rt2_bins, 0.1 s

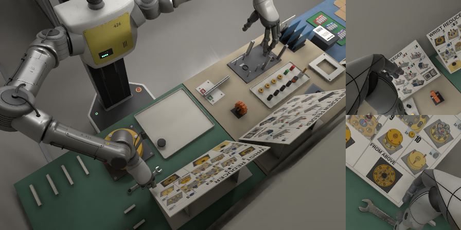R 706 -207 61, 0 0 -100, 100 1 0, 10, tips 17 32 122, 18 70 124, 7 47 80, -11 43 72. L 591 382 405, 0 0 -100, -100 0 0, 104, tips 9 10 133, 25 -112 135, 7 -113 135, -11 -113 131. Base. Camera 915 -279 1025, -35 31 -88, 60 80 4

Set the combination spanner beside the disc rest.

0 126 128 123 128 128 128 229 128 128 128 128 128 128 128 128 128 128 128 128 128 128 128 128 128 128 0 128 128 128 128 128 128 128 128 128 128 128 128 128 128 128
